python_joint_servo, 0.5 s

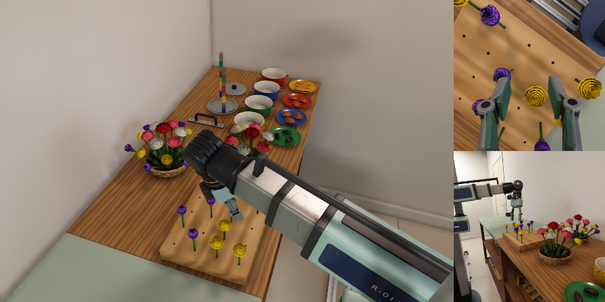R joints -72 97 63 63 -18 -105 -59, 283 501 118, 24 -23 -94, -79 -61 -5, 46. Torso joints 653. Camera -258 335 773, 73 25 -64, 33 -94 1
arm.servo_j([-1.257, 1.693, 0.063, 0.063, -0.312, -1.836, -1.024])
arm.gripper.move(0.046)
torso.move(0.653)

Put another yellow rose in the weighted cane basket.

arm.servo_j([-1.320, 1.645, 0.030, 0.030, -0.163, -1.807, -0.800])
